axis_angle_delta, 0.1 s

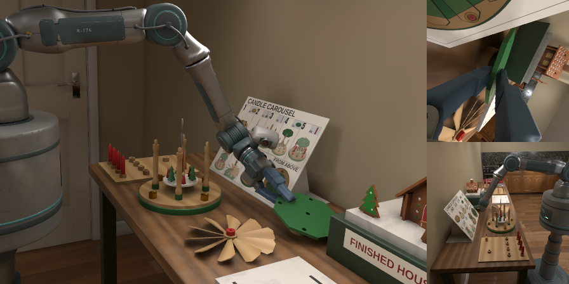R 629 -423 57, 4 -87 -50, 2 -50 87, 11. Base. Camera -233 -1080 481, 64 72 -25, 75 -66 5

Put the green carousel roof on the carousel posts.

position: -0.2 0.2 1.1; rotation: 0.99 0.15 0.06 1.7; gripper: 0.0
base: 0.0 0.0 0.0
